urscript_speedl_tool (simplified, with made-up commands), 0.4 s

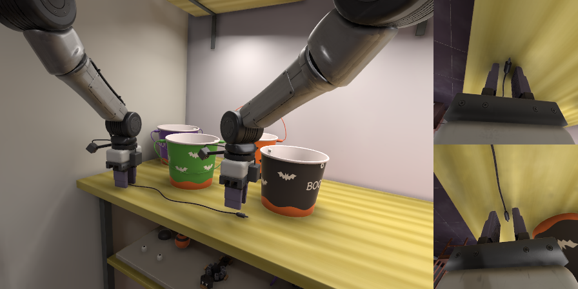R 58 235 497, 0 100 0, 41 0 91, 26. L -260 263 644, 0 100 0, 28 0 96, 27. Base. Camera 275, 1 21 98, 100 -6 0

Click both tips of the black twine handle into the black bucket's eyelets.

right: speedl(in_tool([0.000, -0.001, 0.060, 0.00, 0.00, 0.00]), a=5)
right: rq_move(184)
left: speedl(in_tool([0.000, 0.000, 0.000, 0.00, 0.00, 0.00]), a=5)
left: rq_move(182)
set_base([0.000, 0.000, 0.000])
